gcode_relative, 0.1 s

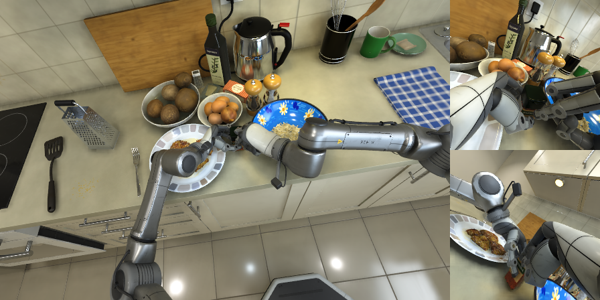R 644 179 87, 47 41 -78, 55 55 62, 0, tips 23 48 87, 19 52 135, 7 47 80, -11 43 72. L 682 183 46, 2 -81 -59, -100 -6 4, 37, tips 14 -25 133, 25 -77 135, 7 -79 135, -11 -76 132. Camera 251 191 708, 52 5 -86, -12 -98 -13

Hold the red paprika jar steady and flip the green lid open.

T1 G91 G1 X0.0 Y0.0 Z0.0 A0.0 B0.0 C0.0 S0.6
T2 G91 G1 X0.0 Y0.0 Z0.0 A0.0 B0.0 C0.0 S21.8
T2 M100 (thumb) -0.8 1.1 1.8
T2 M100 (index) 0.2 1.0 0.9
T2 M100 (middle) 0.2 1.2 0.8
